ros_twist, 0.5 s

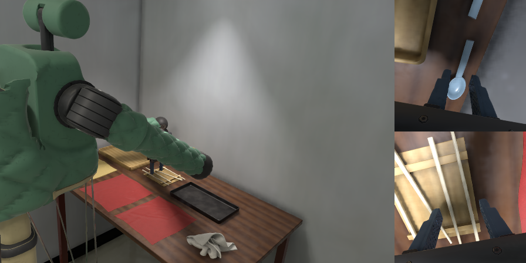R 726 175 56, 0 0 -100, -100 0 0, 57. L 950 331 57, 31 0 -95, 95 9 31, 29. Base. Camera -443 -1088 957, 71 60 -35, 67 -74 9

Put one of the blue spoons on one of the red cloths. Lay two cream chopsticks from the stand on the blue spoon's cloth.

right_twist: {linear: {x: 0.001, y: 0.002, z: -0.014}, angular: {x: 0.00, y: 0.00, z: 0.00}}
right_gripper: {position: 0.057}
left_twist: {linear: {x: 0.006, y: -0.001, z: -0.016}, angular: {x: 0.00, y: 0.00, z: 0.00}}
left_gripper: {position: 0.029}
cmd_vel: {linear: {x: 0.000, y: 0.000}, angular: {z: 0.000}}
